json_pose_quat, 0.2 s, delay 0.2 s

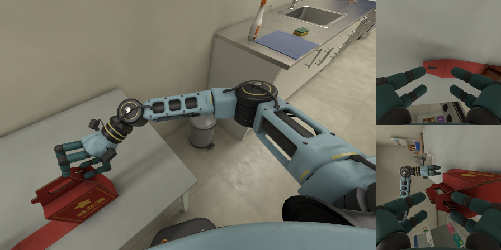R 331 237 1017, -39 84 -38, 16 -34 -93, 40, tips 18 -28 112, 19 28 112, -19 28 112, -19 -28 112. L 216 524 872, 10 -23 -97, 61 -75 24, 40, tips 19 28 112, 19 -28 113, -19 -28 113, -19 28 113. Base. Camera 124 -16 1395, 59 -16 -79, -25 -97 0
{"right": {"position": [0.331, 0.237, 1.017], "rotation": [0.545, -0.810, -0.180, 0.120], "gripper": 0.040, "thumb": [0.018, -0.028, 0.112], "index": [0.019, 0.028, 0.112], "middle": [-0.019, 0.028, 0.112], "ring": [-0.019, -0.028, 0.112]}, "left": {"position": [0.216, 0.524, 0.872], "rotation": [0.127, 0.936, 0.327, 0.007], "gripper": 0.040, "thumb": [0.019, 0.028, 0.112], "index": [0.019, -0.028, 0.113], "middle": [-0.019, -0.028, 0.113], "ring": [-0.019, 0.028, 0.113]}, "base": [0.000, 0.000, 0.000]}

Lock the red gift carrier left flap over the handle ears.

{"right": {"position": [0.331, 0.237, 1.016]}, "left": {"position": [0.213, 0.531, 0.826], "rotation": [0.050, 0.975, 0.218, 0.005], "thumb": [0.019, 0.028, 0.113], "middle": [-0.019, -0.029, 0.112], "ring": [-0.019, 0.029, 0.112]}}
